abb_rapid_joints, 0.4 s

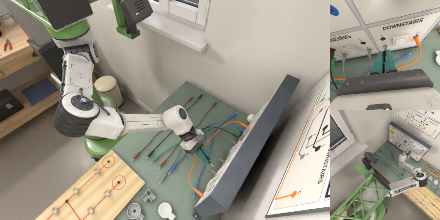R joints 37 102 -129 113 23 -56 -64, 961 55 1010, 77 -3 -64, -3 -100 1, 10. Torso joints 471. Base. Camera 994 -226 1691, -39 43 -81, 76 65 -2
MoveAbsJ [36.5,101.5,-128.6,112.5,22.7,-55.9,-64.1], vmax, fine, tool0;
g_MoveTo 9.9;
Set_torso [470.7];
Set_base [0.0,0.0,0.0];

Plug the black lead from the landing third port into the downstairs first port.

MoveAbsJ [36.1,100.5,-128.7,108.9,22.5,-52.5,-65.9], vmax, fine, tool0;
g_MoveTo 0.0;
Set_torso [471.7];
Set_base [-0.1,0.0,0.0];
